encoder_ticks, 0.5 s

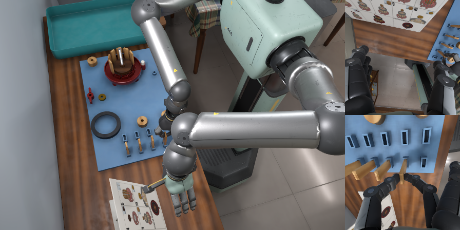R joints 93 -7 -113 93 -69 -7 17, 442 91 116, 15 -2 -99, -98 12 -15, 4, tips 0 -12 145, 23 93 137, 0 9 147, -23 96 135. L joints -40 136 36 100 -70 31 -135, 532 359 346, 0 0 -100, 0 -100 0, 126, tips 0 76 145, 23 -74 147, 0 -74 147, -23 -74 147. Torso joints 803. Base. Camera 664 555 1183, -23 -44 -87, -91 40 4
3110,1966,765,3111,1260,1972,2245,4,0,-12,145,23,93,137,0,9,147,-23,96,135,1594,3601,2463,3183,1252,2398,514,126,0,76,145,23,-74,147,0,-74,147,-23,-74,147,803,0,0,2048

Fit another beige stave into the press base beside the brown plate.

3245,2034,774,3245,1271,2056,2315,0,0,-5,141,23,80,145,0,-5,140,-23,86,141,1592,3601,2463,3184,1253,2397,516,126,0,76,145,23,-74,147,0,-74,147,-23,-74,147,805,0,0,2048
